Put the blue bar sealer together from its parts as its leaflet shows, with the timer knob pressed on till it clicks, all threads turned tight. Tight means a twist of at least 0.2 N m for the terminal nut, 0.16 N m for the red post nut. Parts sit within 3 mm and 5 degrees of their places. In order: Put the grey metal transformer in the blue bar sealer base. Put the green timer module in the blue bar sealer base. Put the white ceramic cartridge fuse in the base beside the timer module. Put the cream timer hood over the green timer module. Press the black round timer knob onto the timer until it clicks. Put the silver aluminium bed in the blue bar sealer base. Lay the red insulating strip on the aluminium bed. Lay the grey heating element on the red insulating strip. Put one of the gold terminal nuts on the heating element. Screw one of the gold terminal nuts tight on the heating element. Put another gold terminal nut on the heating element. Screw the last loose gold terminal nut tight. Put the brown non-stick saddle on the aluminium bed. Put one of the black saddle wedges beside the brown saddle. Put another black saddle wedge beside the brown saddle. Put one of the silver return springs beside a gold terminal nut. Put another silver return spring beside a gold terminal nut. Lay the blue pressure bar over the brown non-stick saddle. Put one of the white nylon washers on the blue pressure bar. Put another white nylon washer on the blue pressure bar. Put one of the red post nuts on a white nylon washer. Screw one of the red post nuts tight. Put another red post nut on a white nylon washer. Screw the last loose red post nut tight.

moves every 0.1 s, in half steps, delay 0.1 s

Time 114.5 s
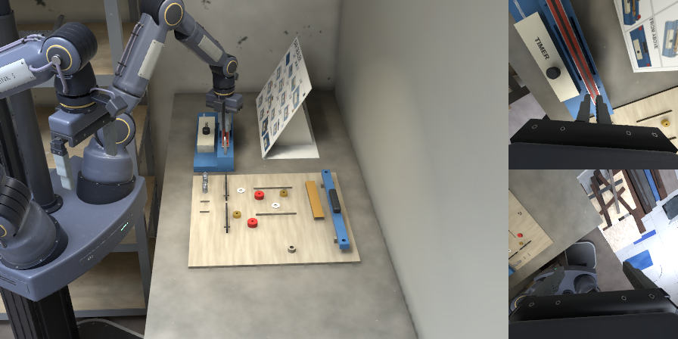C534 R424660480500600500454500411110e355634496 L476759685500600500587500450010e438644646

L498476500500562500500
L498480500500548500500
L498490500500526500500
L498494500
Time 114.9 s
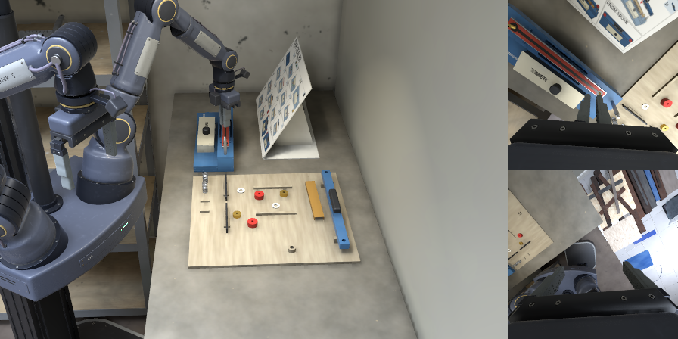C534 R424660480500600500454500411110e355634496 L476755684500600500556500417010e434643646

hold
hold
L513504481500496500527
L531510460500490500500
